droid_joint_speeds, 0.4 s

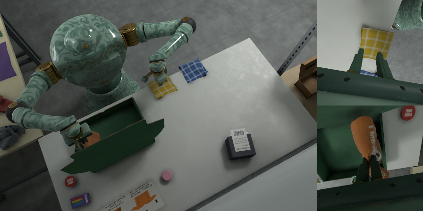R joints 144 34 -100 81 163 -131 94, 576 -209 1040, 2 -1 -100, 2 -100 1, 6. L joints 136 61 -91 126 157 -124 20, 434 252 941, -1 0 -100, -100 1 1, 29. Torso joints 138. Base. Camera 1030 -7 2210, -35 14 -93, 48 88 -5

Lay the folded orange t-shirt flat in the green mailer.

[-0.04, 0.11, -0.03, 0.12, -0.11, 0.11, 0.03, 0.94, 0.00, 0.00, 0.00, 0.00, 0.00, 0.00, 0.00, 0.73, 0.000, 0.000, 0.000, 0.000]
